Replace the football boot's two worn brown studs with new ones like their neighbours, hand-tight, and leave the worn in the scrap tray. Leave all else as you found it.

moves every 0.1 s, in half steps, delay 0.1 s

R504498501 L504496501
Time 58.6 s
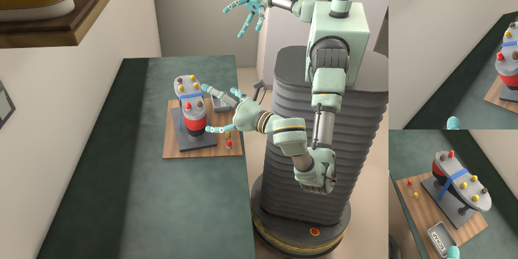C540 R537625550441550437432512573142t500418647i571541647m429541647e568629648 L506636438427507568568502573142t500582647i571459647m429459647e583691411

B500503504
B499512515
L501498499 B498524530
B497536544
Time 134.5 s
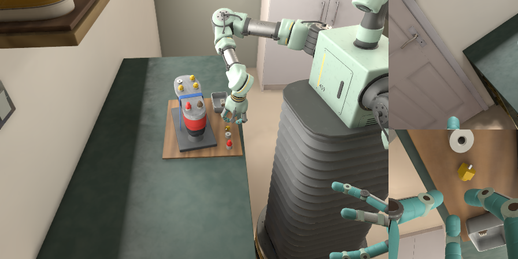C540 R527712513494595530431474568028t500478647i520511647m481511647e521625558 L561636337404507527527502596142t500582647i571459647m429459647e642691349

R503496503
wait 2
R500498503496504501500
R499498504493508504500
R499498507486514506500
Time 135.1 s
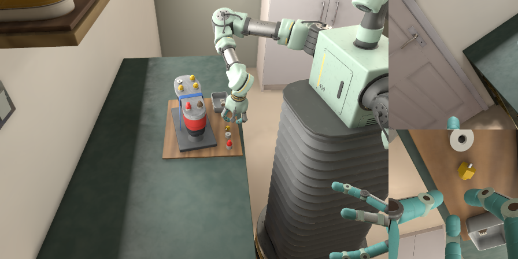C540 R527712513494595530431474568028t500478647i520511647m481511647e521625558 L561636337404507527527502596142t500582647i571459647m429459647e642691349

R499498507482520507500
R497498509475526509500
R496498510470532507500
R497498511468534507500
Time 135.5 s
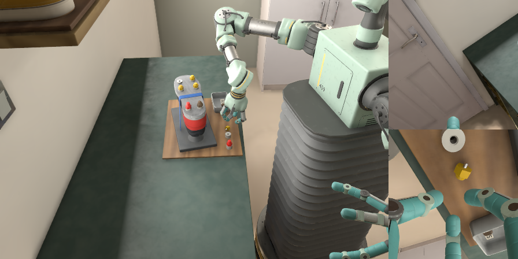C540 R527712513493597521439479576028t500478647i520511647m481511647e524627565 L561636337404507527527502596142t500582647i571459647m429459647e642691349

R496498510466536509500
R496498510466536509500
R497498509465536507500
R497498509466536506500
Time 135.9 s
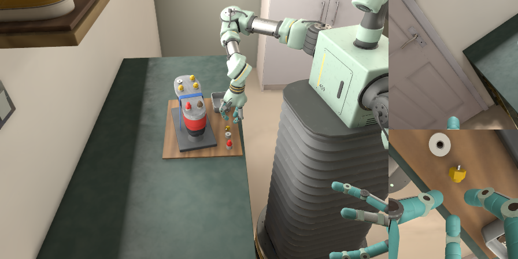C540 R526712514491599505456492590028t500478647i520511647m481511647e532631578 L561636337404507527527502596142t500582647i571459647m429459647e642691349

R499498510468538505500
R499500510466538503500
R499500510466536503500
R497500509466536503500
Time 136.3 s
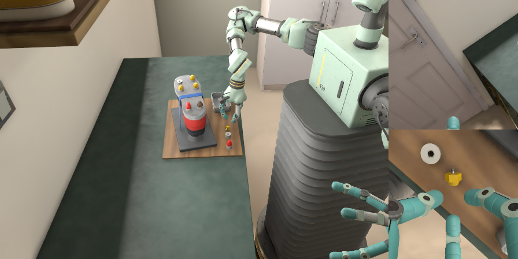C540 R525712515487599489476508597028t500478647i520511647m481511647e542636589 L561636337404507527527502596142t500582647i571459647m429459647e642691349

R499500507466536503500
R499500507465536502500
R501500507465536502500
R501500507465536502500
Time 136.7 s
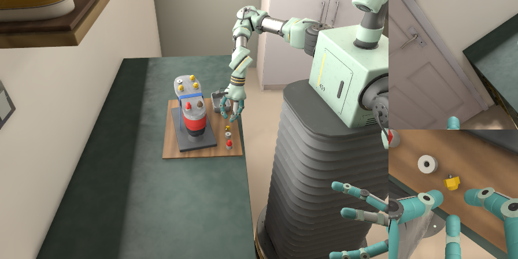C540 R524712515482595473495526596028t500478647i520511647m481511647e552639597 L561636337404507527527502596142t500582647i571459647m429459647e642691349

R501500507465534502500
R503502506463534500500
R503502506463534500500
R504504504462534502500
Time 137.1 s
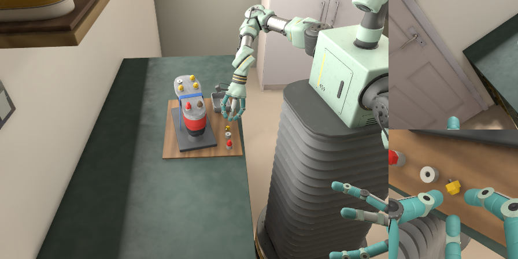C540 R524712516475588459514545588028t500478647i520511647m481511647e562641603 L561636337404507527527502596142t500582647i571459647m429459647e642691349

R504502504463534503500
R504504504463534503500
R506504503463532503500
R507504501470524502500
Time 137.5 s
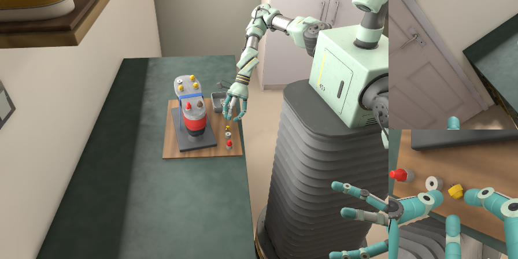C540 R524713516464578448529562573028t500478647i520511647m481511647e570641607 L561636337404507527527502596142t500582647i571459647m429459647e642691349

R507500499479516502500e521512504
R504500499487510502500
R503500500492506500500e517518503
R503500500493506501500e517520503
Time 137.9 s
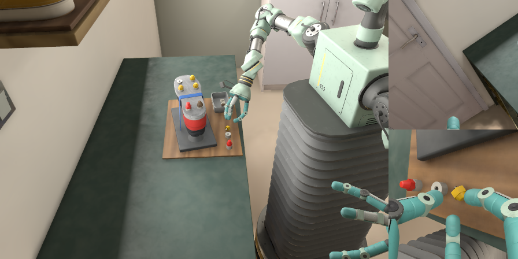C540 R525713516457570442536572560028t500478647i520511647m481511647e574643609 L561636337404507527527502596142t500582647i571459647m429459647e642691349

R503500497493504501500e521528504
R504500499493506501500e524530504
R504498501493506501500e530532504
R504498501490508502500e538538504
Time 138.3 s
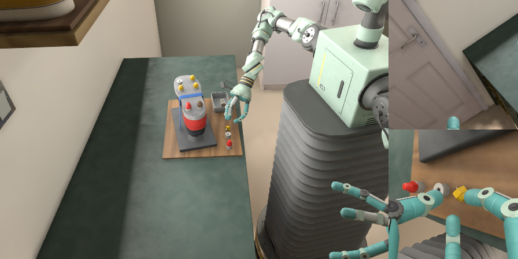C540 R525713515455567441537574556028t500478647i520511647m481511647e577646609 L561636337404507527527502596142t500582647i571459647m429459647e642691349

R504500501489510503500e548550502
R503502506489510503500e551548502
R503500508492508503500
hold
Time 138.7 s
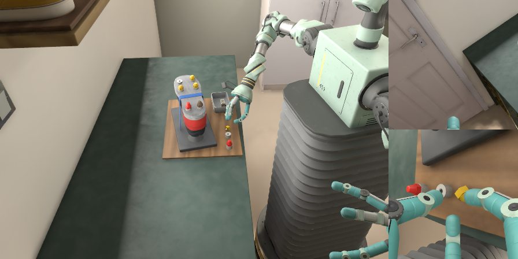C540 R525713515452563439538577550028t500478647i520511647m481511647e584653610 L561636337404507527527502596142t500582647i571459647m429459647e642691349

hold
R500498500
hold
hold
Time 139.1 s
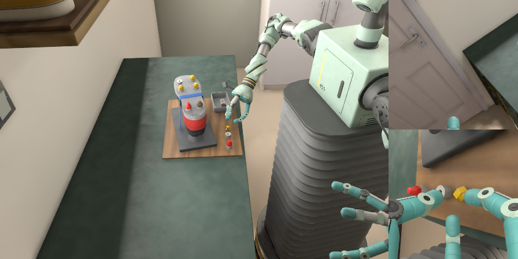C540 R525713516450562439539579548028t500478647i520511647m481511647e587655610 L561636337404507527527502596142t500582647i571459647m429459647e642691349

R497516494499502501500e514542491
R491532486496504504500e524574481
R487540479e528596471
R484538479e521586470
